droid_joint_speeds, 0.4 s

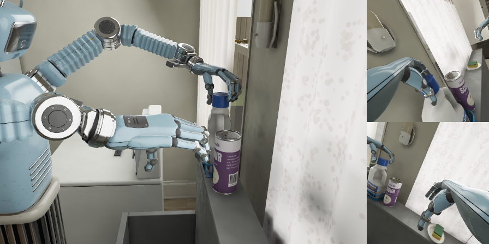R joints 68 115 -61 122 -77 23 -153, 484 -279 245, 18 31 -93, 95 18 24, 86, tips 17 38 127, 25 141 127, 6 141 128, -11 141 122, -28 144 106. L joints 122 57 -140 69 -142 -42 -81, 650 113 256, 7 -36 -93, -66 68 -31, 72, tips 16 -45 128, 25 -133 128, 6 -133 128, -11 -134 122, -27 -137 106. Torso joints 675. Camera 468 -804 518, 6 93 -35, 100 -7 1

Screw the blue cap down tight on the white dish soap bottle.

[0.00, 0.00, 0.00, 0.00, -0.01, 0.00, 0.01, 0.20, 0.000, 0.000, 0.000, 0.000, 0.000, 0.000, 0.000, 0.000, 0.000, 0.000, 0.000, 0.000, 0.000, 0.000, 0.000, 0.21, 0.35, 0.43, 1.08, 0.38, 1.97, -0.11, 0.34, 0.000, 0.000, 0.000, 0.000, 0.000, 0.000, 0.000, 0.000, 0.000, 0.000, 0.000, 0.000, 0.000, 0.000, 0.000, 0.000]
